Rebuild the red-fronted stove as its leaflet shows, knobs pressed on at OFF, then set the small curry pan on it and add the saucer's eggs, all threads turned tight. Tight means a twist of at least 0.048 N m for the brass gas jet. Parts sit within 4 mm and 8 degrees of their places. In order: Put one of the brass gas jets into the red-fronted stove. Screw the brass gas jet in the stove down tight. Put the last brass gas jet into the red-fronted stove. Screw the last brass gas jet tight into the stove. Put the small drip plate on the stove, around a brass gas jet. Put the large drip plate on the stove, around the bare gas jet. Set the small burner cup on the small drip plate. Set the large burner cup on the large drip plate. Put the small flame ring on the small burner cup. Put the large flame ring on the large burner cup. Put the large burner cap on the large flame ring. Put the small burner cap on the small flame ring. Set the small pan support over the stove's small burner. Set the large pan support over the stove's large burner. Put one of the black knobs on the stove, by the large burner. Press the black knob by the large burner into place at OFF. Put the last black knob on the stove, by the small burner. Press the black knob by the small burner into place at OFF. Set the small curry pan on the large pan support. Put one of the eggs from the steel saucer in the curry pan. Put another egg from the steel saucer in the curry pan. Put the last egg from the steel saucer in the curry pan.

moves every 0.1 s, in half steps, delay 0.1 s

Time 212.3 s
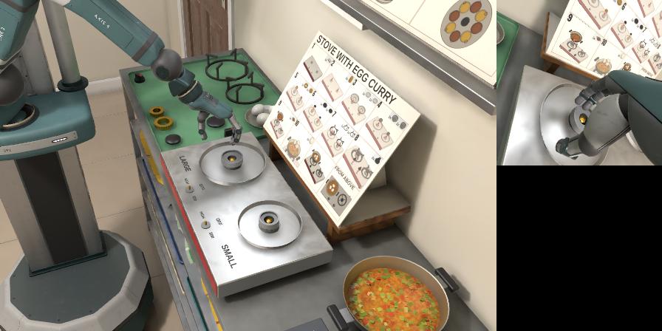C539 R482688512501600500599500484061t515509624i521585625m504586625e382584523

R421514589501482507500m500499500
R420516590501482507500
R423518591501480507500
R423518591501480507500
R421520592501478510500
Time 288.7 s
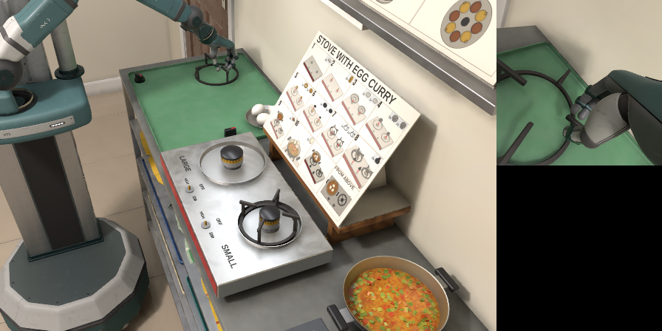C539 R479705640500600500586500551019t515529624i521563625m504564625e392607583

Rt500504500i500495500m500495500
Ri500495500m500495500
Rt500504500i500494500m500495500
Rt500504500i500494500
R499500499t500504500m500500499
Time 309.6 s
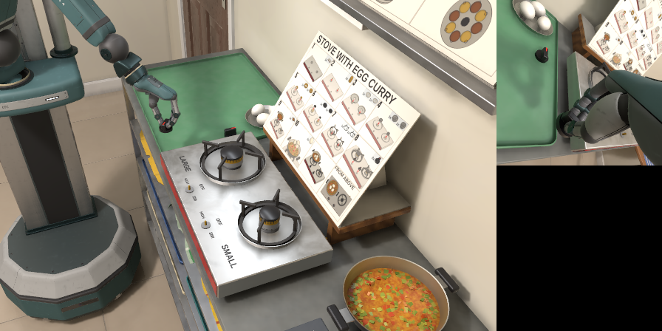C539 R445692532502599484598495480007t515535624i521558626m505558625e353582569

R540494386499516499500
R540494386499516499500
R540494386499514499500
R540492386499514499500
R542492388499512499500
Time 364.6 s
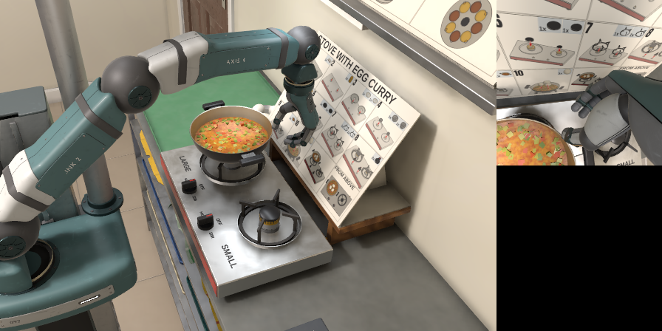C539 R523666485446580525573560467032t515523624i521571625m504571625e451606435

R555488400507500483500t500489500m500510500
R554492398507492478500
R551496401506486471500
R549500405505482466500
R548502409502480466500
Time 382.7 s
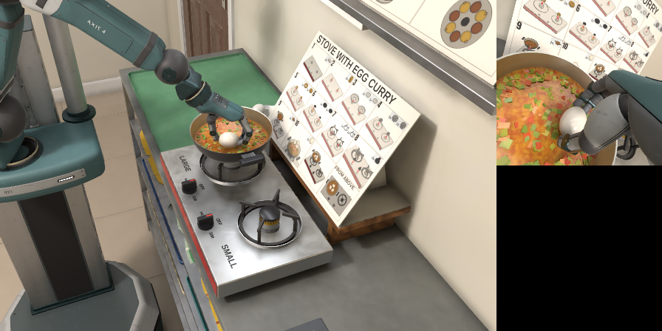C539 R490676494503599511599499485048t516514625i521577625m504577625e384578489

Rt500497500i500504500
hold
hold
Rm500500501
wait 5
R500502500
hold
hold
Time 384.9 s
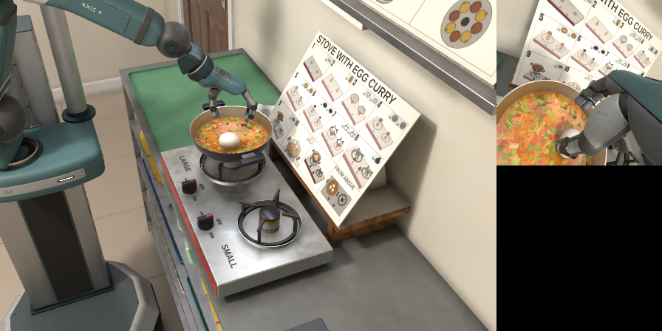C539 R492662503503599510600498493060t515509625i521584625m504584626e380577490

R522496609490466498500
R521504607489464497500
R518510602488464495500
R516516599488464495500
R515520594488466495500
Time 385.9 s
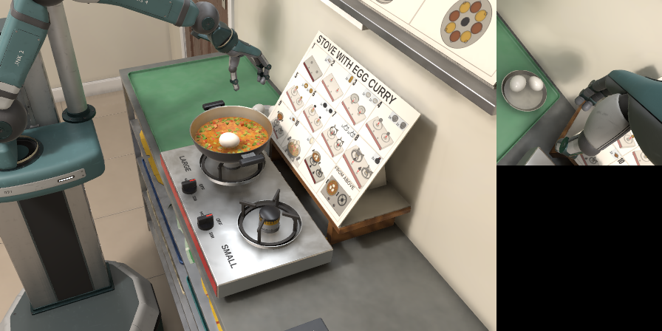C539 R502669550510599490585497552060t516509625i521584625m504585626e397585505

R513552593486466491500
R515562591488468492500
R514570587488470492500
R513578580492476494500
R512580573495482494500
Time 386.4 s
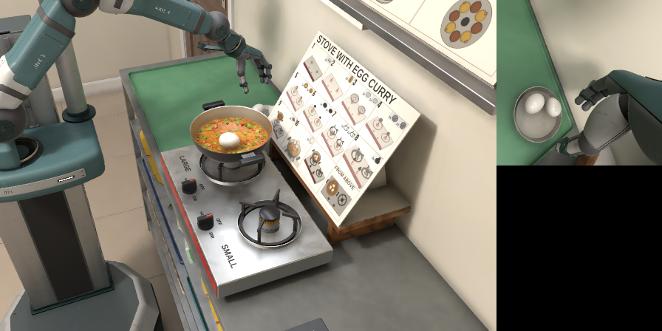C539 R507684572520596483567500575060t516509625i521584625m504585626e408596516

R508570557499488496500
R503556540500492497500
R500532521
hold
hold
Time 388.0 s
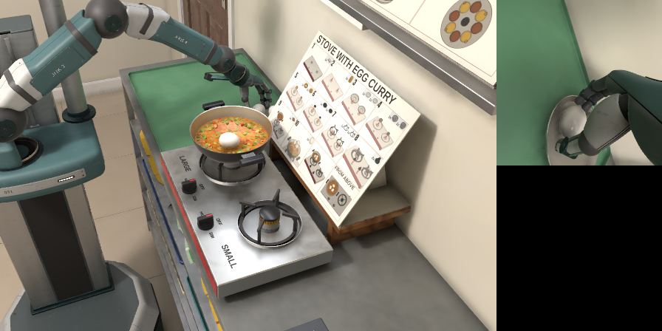C539 R509712582521596483562500578060t516509625i521584625m504585626e418614527

Rt500505500i500495500m500495500
hold
Ri500495500m500495500
Rt499504500i500495500m500495500
Rt499504500i500495500m500494500
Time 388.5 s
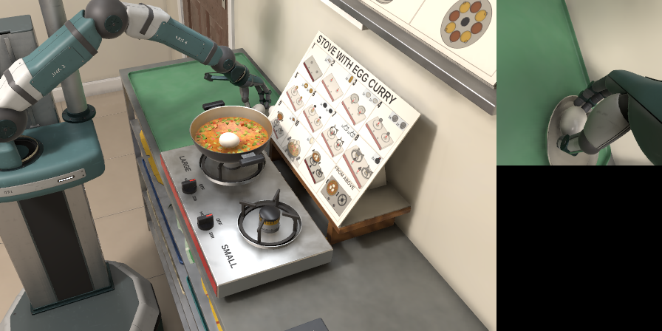C539 R509711583522596483562500578050t516514625i521579625m504579626e418614527

Rt500504500i500495500m500494500
Rt500499500i500501500m500498500
Rt500504499i500498499
Rt501509499i500496499m501498499
Rt501512498i500493499
Rm500496499
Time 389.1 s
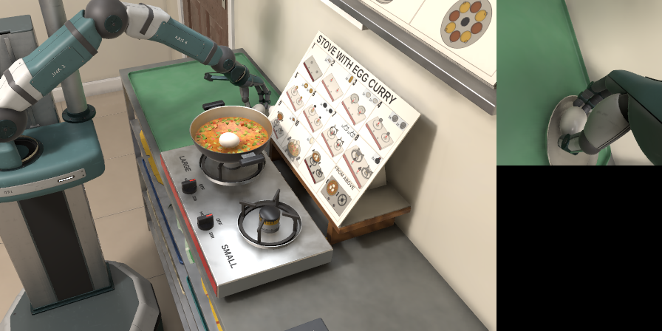C539 R509711583522596483562500578045t515515624i521576625m504576626e418614527

Rt500511499i499493500m500495499
Ri499492499
hold
hold
R500496500
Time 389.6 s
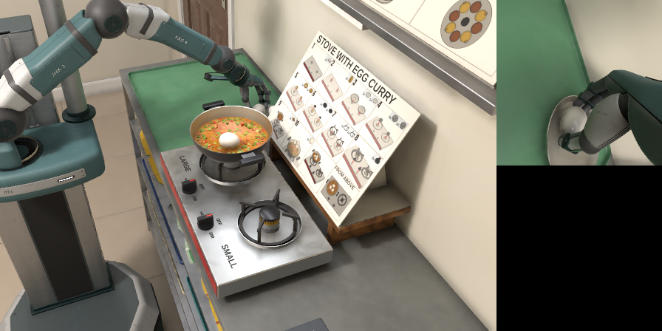C539 R509711583522596483562500578044t515516624i521575625m504575626e418614527

R500490500
R500480500
R499474499
R499464499
R499454499
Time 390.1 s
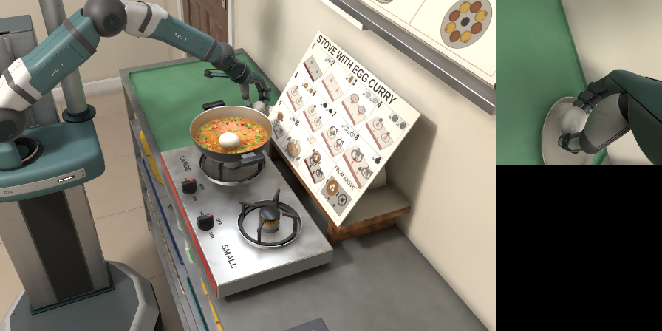C539 R509708583522596483562500578044t515516624i521575625m504575626e417612527

R489444491
R476436482
R456430469
R443428460
R433430452
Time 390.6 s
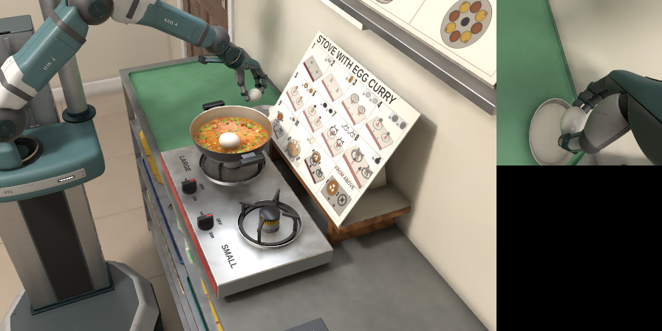C539 R504694579522596483562500578044t515516624i521575625m504575626e411602522

R431434449500502500500
R429438448
R426440448
R425440446
R425440446
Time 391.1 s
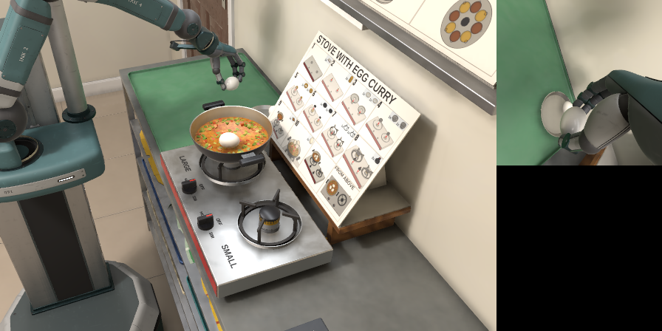C539 R486677567523596483563499578044t515516624i521575625m504575626e393585511

R428442446
R431444449
R443452457
R458464468499502501500
R478480482
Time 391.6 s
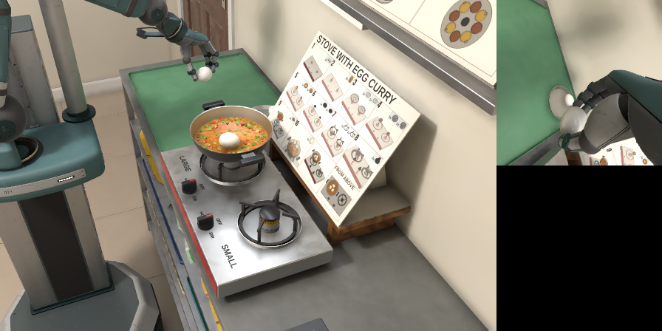C539 R469663554523596483563499578044t515516624i521575625m504575626e372576498

hold
R500500500499500501500
hold
B501500500
B508500500
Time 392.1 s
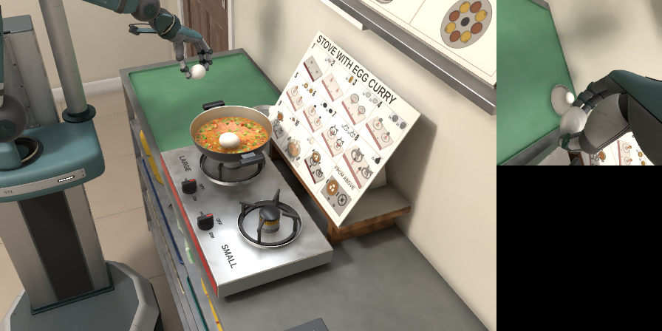C539 R466661552522596482563500578044t515516624i521575625m504575626e368575496

B521500500
B536500500
B548500500
B557500500
B562500500
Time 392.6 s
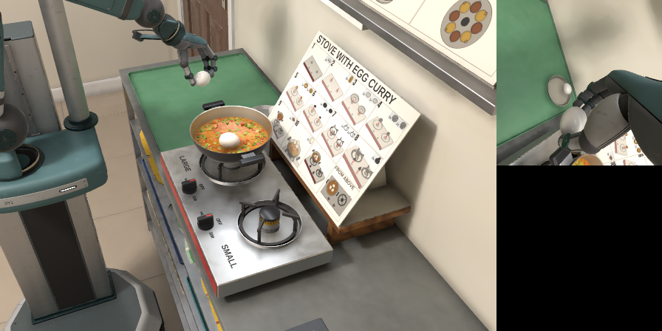C539 R471661540522596482563500577044t515516624i521575625m504575626e373575484

B563500500
B559500500
B551500500
B539500500
B524500500
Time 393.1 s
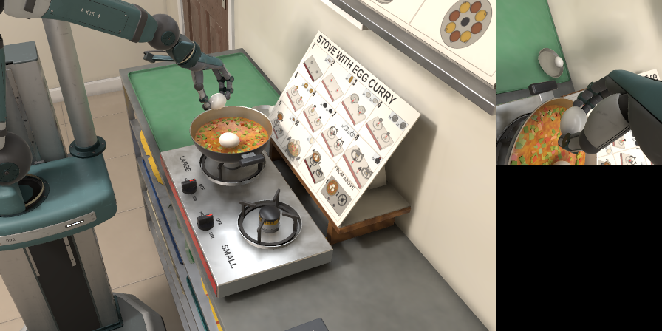C539 R482661512522596482563500577044t515516624i521575625m504575626e385575456

hold
hold
hold
hold
R500518494501502499500
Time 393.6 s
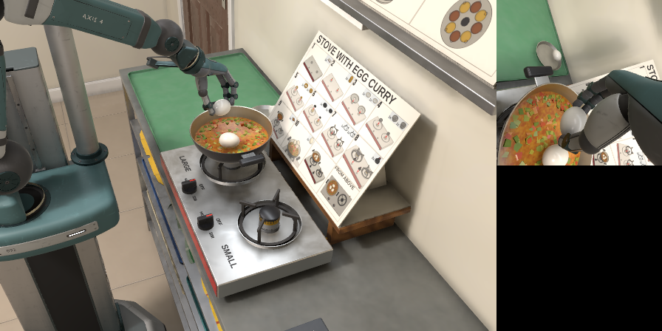C539 R484661507522596482563500578044t515516624i521575625m504575626e387575451

R497538494503504497500
R496550496
R499548499
R500542500
R500536500500500500500
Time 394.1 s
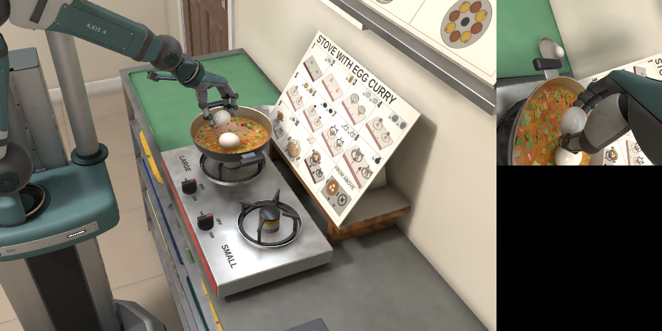C539 R484669506523596484564498576044t515516624i521575625m504575626e390575452

R499526499
R499518499
R500508500
hold
hold
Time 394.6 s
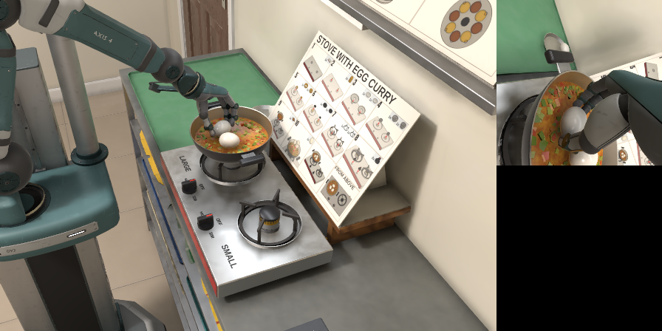C539 R484676506523596483564498576044t515516624i521575625m504575626e393576454

hold
Rt500506499i500497499m500498499
Rt500501500i500499500m500499500
Rt500498500i500502500m500502500
Rt500496500i500504500m500504500
Rt500493500i500508500m500510500
Rm500508500
Rt500498500m500504500
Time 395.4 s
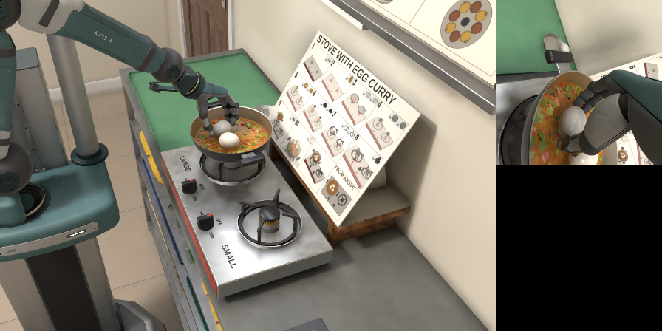C539 R484676506523596483564498576053t515511625i522580625m504580626e393576454

hold
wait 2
R500490500
R500478500
R500460500
R500448500
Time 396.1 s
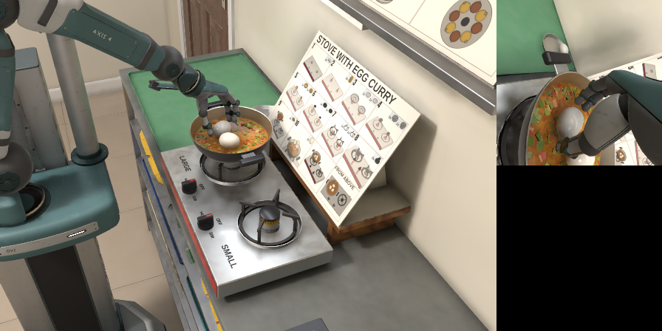C539 R484674506523596483564498576060t515509625i522584625m504584626e392576453

R513446502
R531452505501504501500t500506500i500495500m500495500
R559464509505514506500
R579476513511524509500t500505500i500495500m500495500
R581488513515530511500t500501500i499499500m500499500
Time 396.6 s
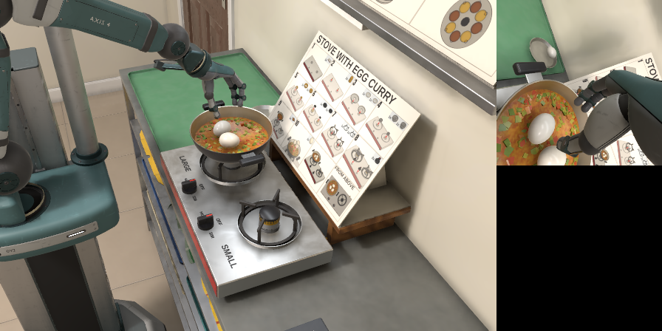C539 R490662507521597484568498574052t515513625i522580625m504581626e392576453

R574494511516532512500t500505499i499496500m500498499
R567498509518532514500t500501500i500499500
R567500509518532514500t500505500i500496500m500497500
R575502508516532512500t500499500i501500500m500499500
R582502510515530511500t500499500
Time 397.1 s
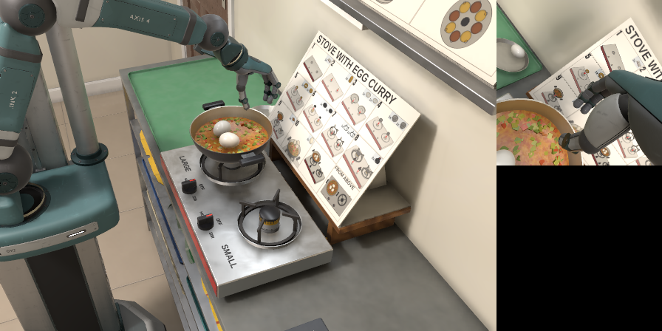C539 R509660511505600494585499552045t515517624i521577625m504577625e407581459

R577502511511522506500i500501500
R565500509507512502500
R538498506
hold
hold
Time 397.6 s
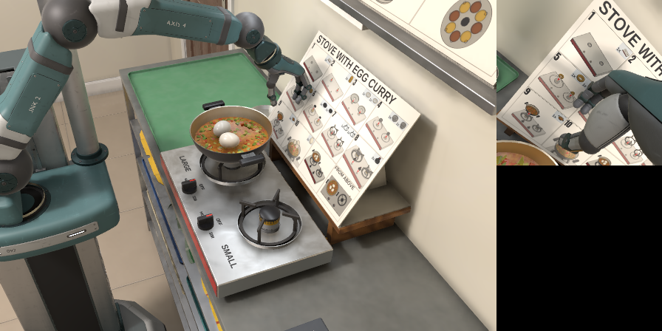C539 R525661514499600502593500537045t515516624i521577625m504577625e421590464

R499498499
R499500499500500500500
R500500500 B493500500
B481500500
B467500500
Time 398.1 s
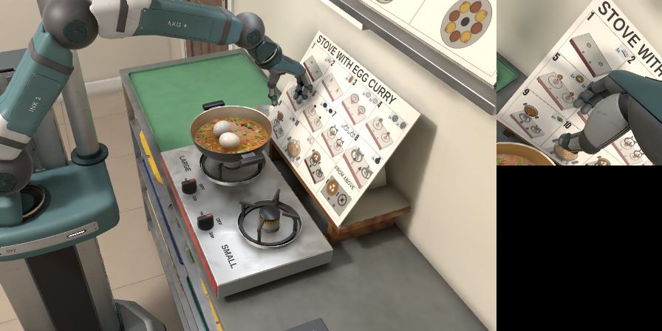C539 R525660514499600502593500537045t515516624i521577625m504577625e421590464

B455500500
B445500500
B438500500
B434500500
B433500499
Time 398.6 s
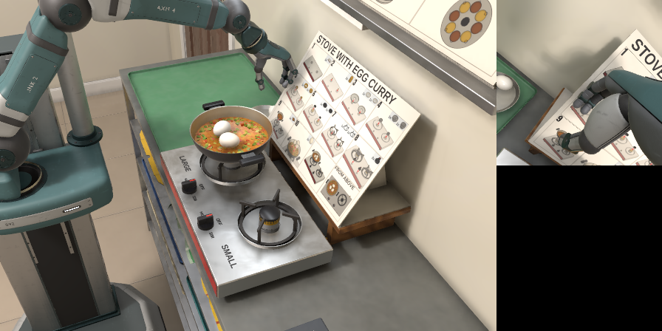C539 R516660536499600502593500537045t515516624i521577625m504577625e412590486

B436500499
B441500500
B450500500
B461500500
B474500500
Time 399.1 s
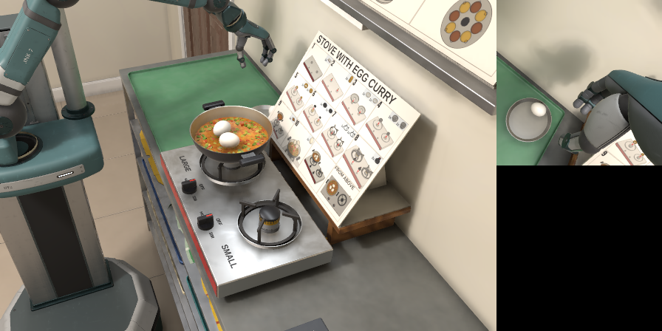C539 R504660565499600502593500537045t515516624i521577625m504577625e400590515

B488500500
hold
hold
hold
hold
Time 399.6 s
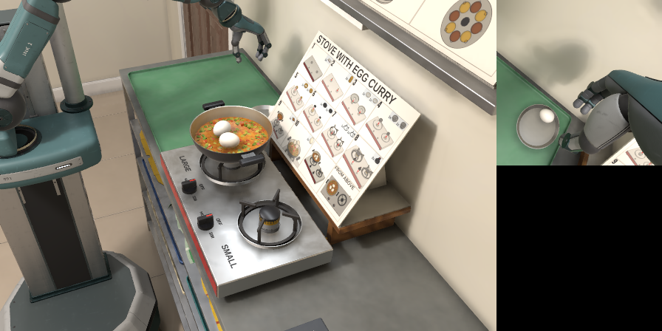C539 R502660571499600502593500537045t515516624i521577625m504577625e397590521

hold
hold
R512522505
R525546513t500498500i500502500m500502500
R539570516
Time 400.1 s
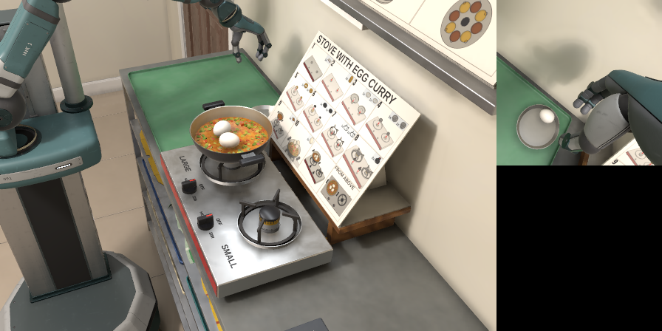C539 R502660571499600502593500537045t515516624i521577625m504577625e398590521

R546582521
R548588521
R550590523
R548588521501502499500
R546584521
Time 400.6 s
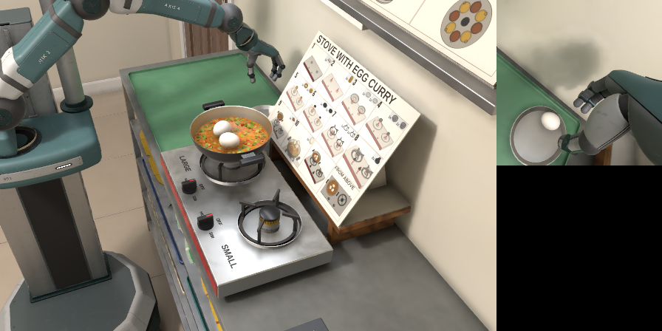C539 R514682576499600502593500537049t515515624i521578625m504579625e412604527

R539568516
R530552513
R517528507
hold
hold
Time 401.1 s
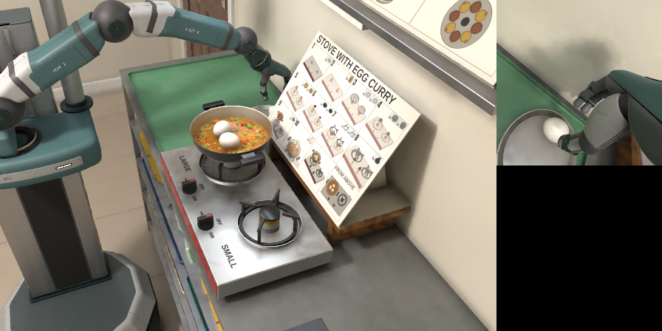C539 R523698580499600502593500537049t515515624i521578625m504579625e421618531

hold
R499524501
R499548501
R499558501
R500550500
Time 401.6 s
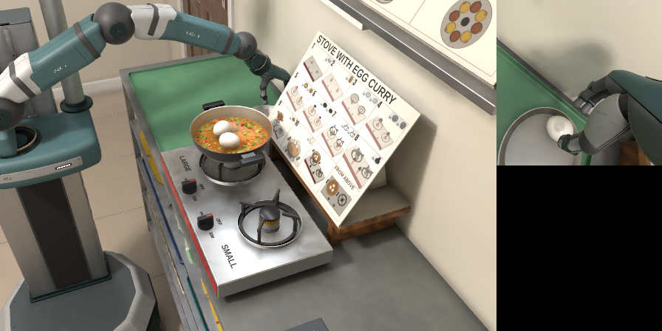C539 R523702580499600503593500537049t515515624i521579625m504579625e421620532

R499538499
R499526499
R500514500
hold
hold
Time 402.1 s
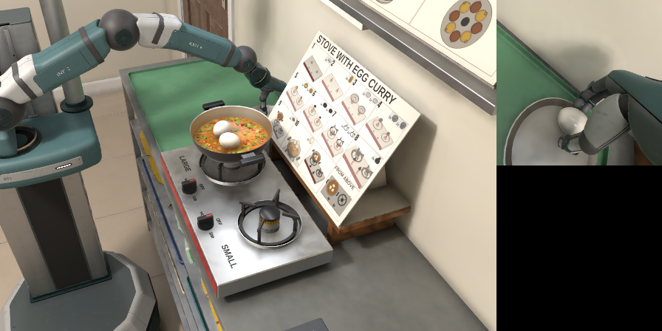C539 R523711580499600503593500537049t515515624i521579625m504579625e423624532

Rt500506500i500495500m500495500
hold
Ri500495500m500495500
Rt500504500i500495500m500495500
Rt500504500i500495500m500495500
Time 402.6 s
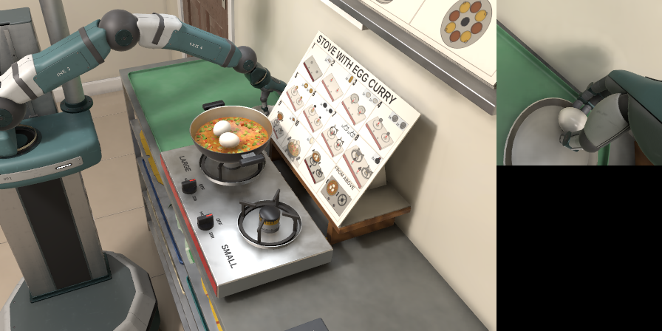C539 R523711580499600503593500537038t515520624i521573625m504573625e423624532

Rt500504500i500495500m500495500
Rt500501500i500499500m501500500
Rt500505499i500498499m500500499
Rt501510498i500495499m500499499
Rt501511498i500494499m500497499
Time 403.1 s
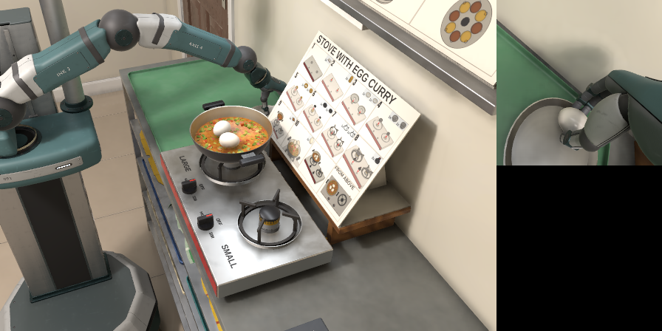C539 R523711580499600503593500537035t515521625i521571625m504571625e423624532

hold
Rt501510498i499492498m500495499
hold
hold
R499494499
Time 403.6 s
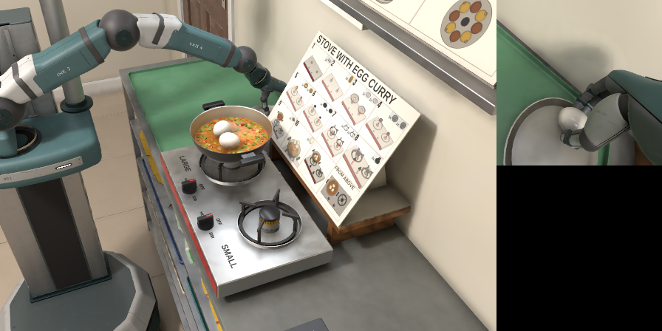C539 R523712580499600503593500537033t515522624i521570625m504570625e423624532

R499490499
R500480500
R499474501
R499464501
R496456498
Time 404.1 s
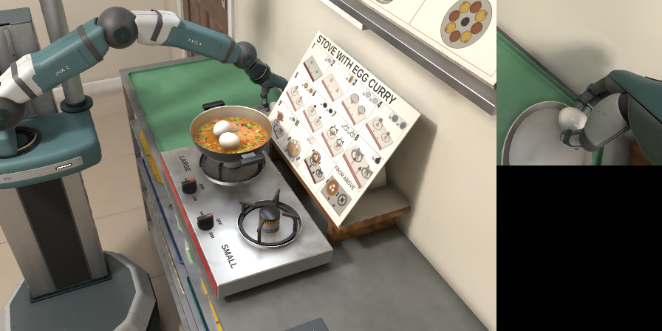C539 R523707580499600503593500537033t515522624i521570625m504570625e422622532

R486450494
R470448487
R445446477
R424442472
R414444467499498501500
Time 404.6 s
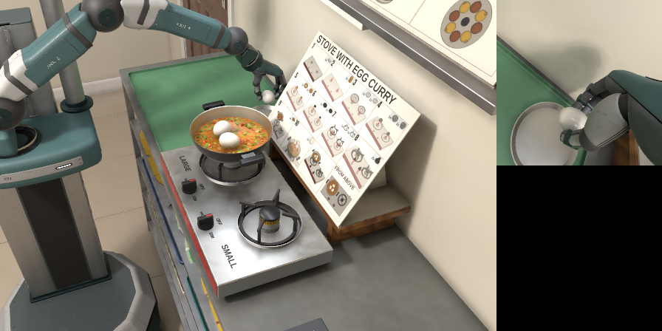C539 R515695577500600503593499537033t515522624i521570625m504570625e416611529

R410446465499498501500
R413446465
R414442467
R417436470499498501500
R421430472t499511498i500494499m501497499
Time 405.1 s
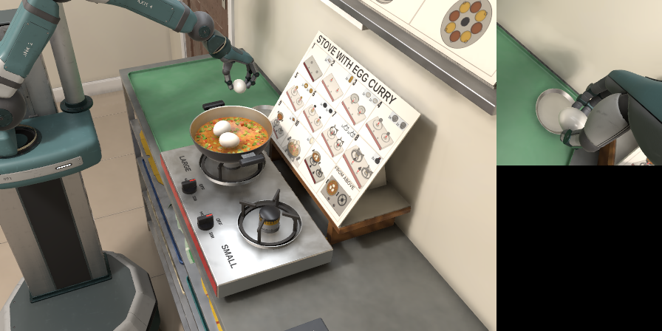C539 R493680569500600503593499537033t515522624i521570625m504570625e397590522

R428424473
R435424475
R447436480499498501500
R460452485
R478474493
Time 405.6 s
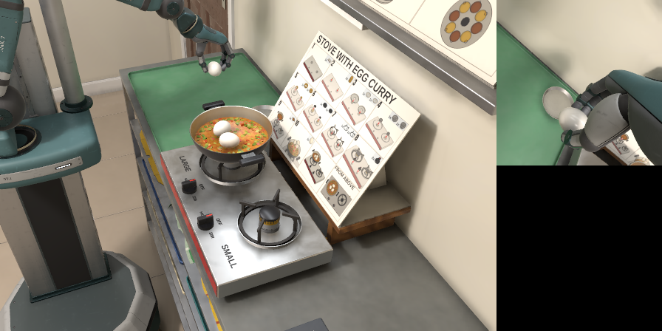C539 R476663562500600503592499539033t514522624i521570625m504570625e378579513

hold
Rt502511498
R500500500
hold
B507500500
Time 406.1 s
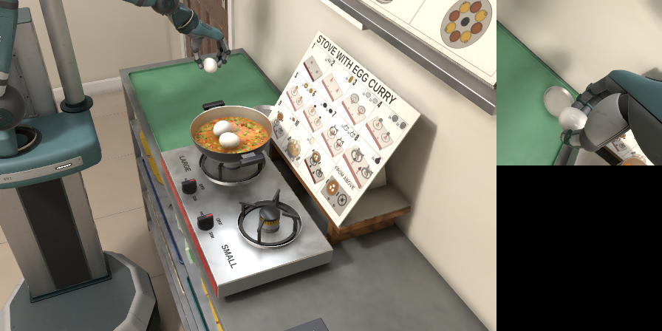C539 R474661562500600502592499539033t515522624i521570625m504570625e374577511

B518500500
B532500500
B545500500
B555500500
B562500500
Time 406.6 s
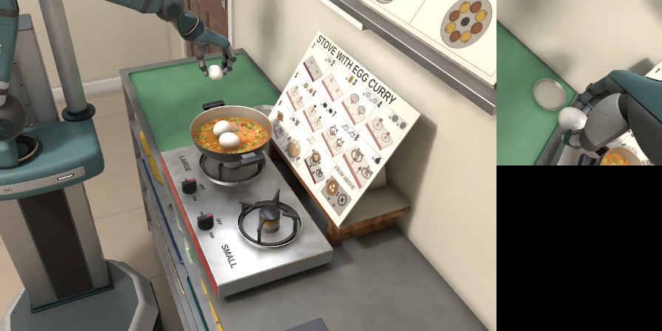C539 R480661549500600502592499539033t515522624i521570625m504570625e379577501

B566500500
B566500500
B564500500
B559500499
B551500500
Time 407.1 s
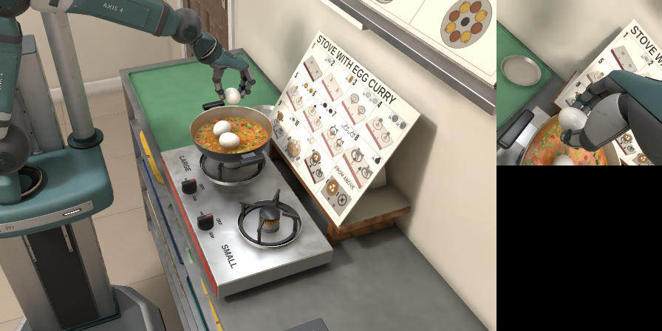C539 R492661518500600502592499539033t515522624i521570625m504570625e391577471

B540500500
B527500500
B513500500
hold
hold
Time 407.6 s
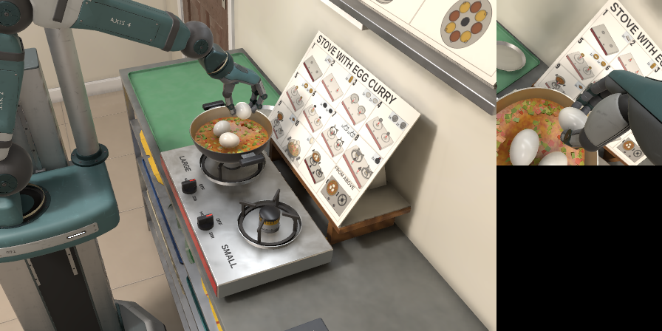C539 R498661504500600502592499539033t515522624i521570625m504570625e398577454

hold
hold
hold
hold
R500518500
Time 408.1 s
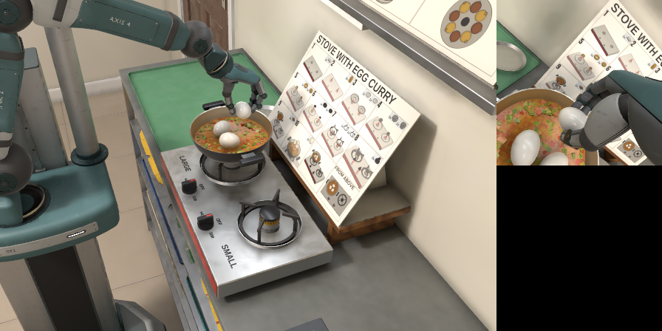C539 R498661504500600502592499539033t515522624i521570625m504570625e398577454

R500538500500498500500
R500550500
R500548500
R500542500500500500500
R500534500
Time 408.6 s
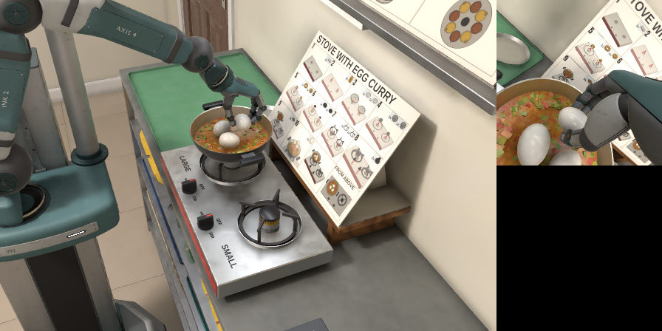C539 R498671504500600502592500540033t515522624i521570625m504570625e401579455

R499528499
R499518499
R500508500
hold
hold
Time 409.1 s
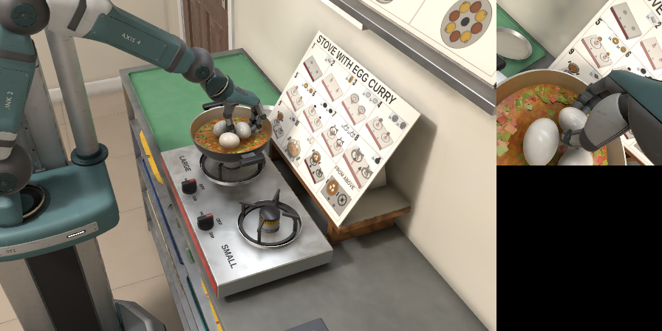C539 R498676504500600502592500540033t515522624i521570625m504570625e404580457

hold
Rt501508499i500495499m500497500
Rt500503500i500498500m500499500
Rt500499500i500501500m500501500
Rt500497500i500503500m500503500
Rt500495500i500505500m500505500
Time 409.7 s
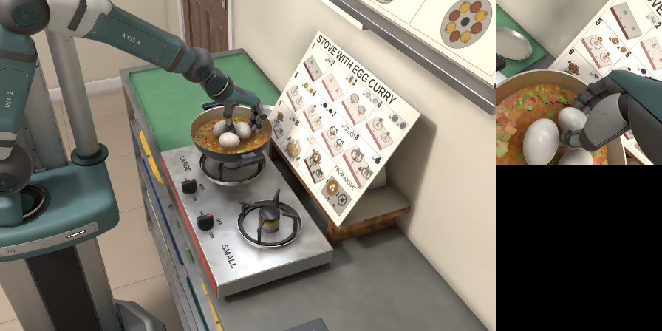C539 R498676505500600502592500540036t515521625i522571625m504571625e404580457

Rt500494500i500507500m500506500
Rt500496500i499505500
Rt500499500
hold
hold
R500490500
